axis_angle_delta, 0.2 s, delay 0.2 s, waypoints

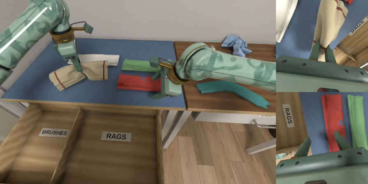R 517 -66 861, 32 41 -85, 94 -4 33, 70. L 599 244 897, 0 -1 -100, -94 -34 0, 17. Base. Head 0 52. Camera 197 0 1240, 62 0 -79, 0 -100 0

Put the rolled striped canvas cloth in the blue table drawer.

right position: -0.1 0.0 0.1; rotation: -0.94 -0.04 -0.35 0.7
left position: -0.1 0.0 0.0; gripper: 1.2
base: -0.2 -1.7 0.0
head: 0.0 0.7
